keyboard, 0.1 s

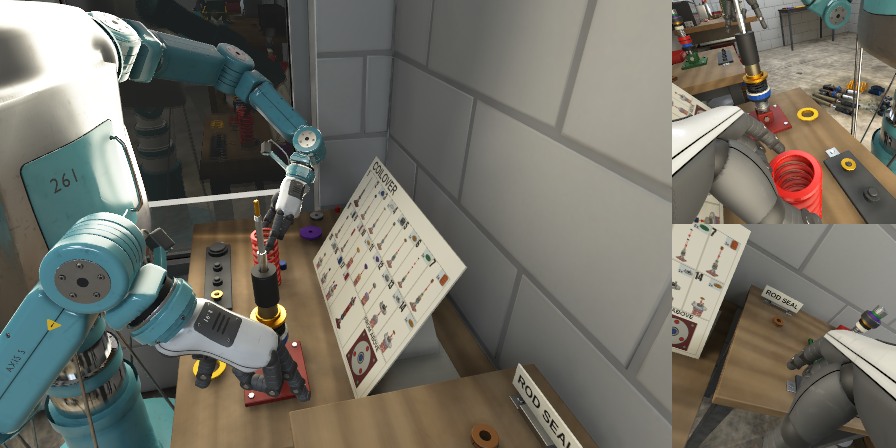R -95 409 328, 2 99 14, 99 0 -16, 72, tips 15 -12 123, 16 105 124, 6 44 74. L -151 504 795, -52 84 -11, -21 0 98, 51, tips 16 -2 124, 15 -92 126, 6 -43 74. Base. Camera 1329, 0 51 86, 100 0 0

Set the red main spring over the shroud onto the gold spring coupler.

R> x1
